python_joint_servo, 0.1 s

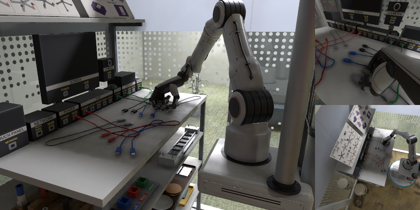R joints 53 27 103 28 80 -104, 488 -256 -1, -10 49 -87, 98 19 0, 12, tips 25 43 154, 25 90 156, 9 62 105, -14 57 94, -31 56 84. Torso joints 442. Base. Camera 2 884 415, 39 -87 -30, -91 -41 -1
arm.servo_j([0.918, 0.471, 1.800, 0.485, 1.398, -1.814])
arm.gripper.move(0.012)
arm.move_thumb(0.025, 0.043, 0.154)
arm.move_index(0.025, 0.090, 0.156)
arm.move_middle(0.009, 0.062, 0.105)
arm.move_ring(-0.014, 0.057, 0.094)
arm.move_little(-0.031, 0.056, 0.084)
torso.move(0.442)
base.move(0.000, 0.000, 0.000)

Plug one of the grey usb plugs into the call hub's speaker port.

arm.servo_j([0.918, 0.477, 1.797, 0.479, 1.400, -1.811])
arm.gripper.move(0.007)
arm.move_thumb(0.025, 0.049, 0.154)
arm.move_index(0.025, 0.088, 0.156)
arm.move_little(-0.030, 0.056, 0.085)
